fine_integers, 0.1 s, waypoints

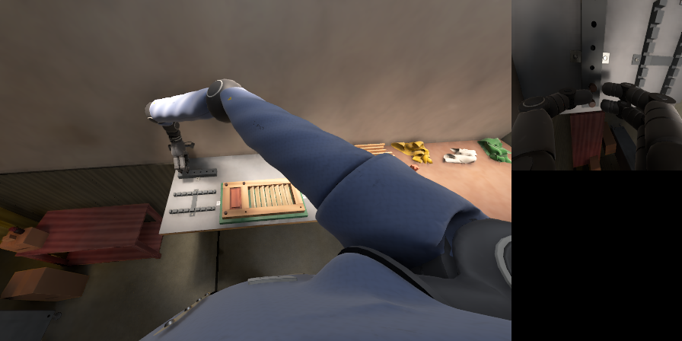R 860 207 77, -22 4 -98, -96 17 22, 13, tips 0 -18 159, 15 17 160, -15 17 160. Base. Head -15 50. Camera 134 -19 838, 61 -17 -77, -26 -97 0
85963,20703,7697,19195,-22901,-2519,1277,0,-1825,15866,1517,1702,15967,-1517,1702,15974,0,0,0,-2637,8811

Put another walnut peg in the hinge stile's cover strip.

86171,20800,6592,19257,-22973,-2386,1293,0,-1845,15880,1517,1755,15973,-1517,1730,15989,-2,-3,-1,-2566,8838
